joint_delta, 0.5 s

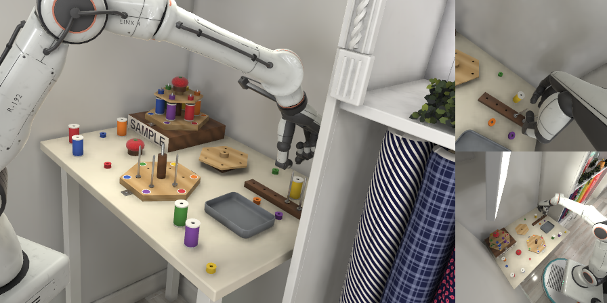R joints 46 23 86 9 43 -44, 592 -451 121, 0 -1 -100, 91 -42 0, 10, tips 24 45 154, 25 89 156, 9 62 106, -14 57 93, -30 55 85. Torso joints 422. Camera -412 -619 587, 86 30 -41, 37 -92 12

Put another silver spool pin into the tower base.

R499517520529460490492t500505500i500494500m500500500r500500500l500500499
